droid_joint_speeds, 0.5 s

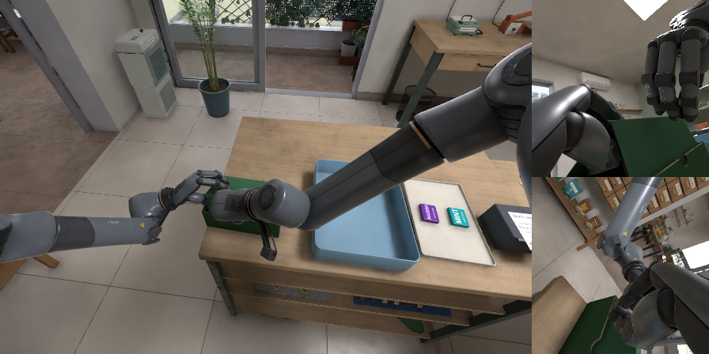R joints 99 41 -124 117 -10 -27 86, 457 90 916, 42 5 -91, 14 98 12, 0, tips 14 45 120, 24 50 124, 6 51 124, -13 52 121. L joints 52 55 -103 76 45 71 40, 541 115 898, 7 -92 -40, -37 35 -86, 5, tips 16 -40 122, 25 -62 124, 6 -61 122, -14 -59 121. Torso joints 684. Base. Head 0 49. Camera 128 1 1437, 66 0 -75, 0 -100 0

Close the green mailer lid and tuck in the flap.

[-0.40, 0.38, 0.42, -0.41, 0.00, 1.00, -0.04, 1.00, -0.005, -0.039, 0.014, 0.002, 0.023, 0.011, 0.000, 0.011, 0.008, 0.000, 0.000, 0.000, 0.00, 0.00, 0.00, -0.01, 0.00, 0.01, 0.00, 1.00, 0.000, 0.000, 0.000, 0.000, 0.000, 0.000, 0.000, 0.000, 0.000, 0.000, 0.000, 0.000, 0.000, 0.000, 0.000, 0.000, 0.00, 0.00]
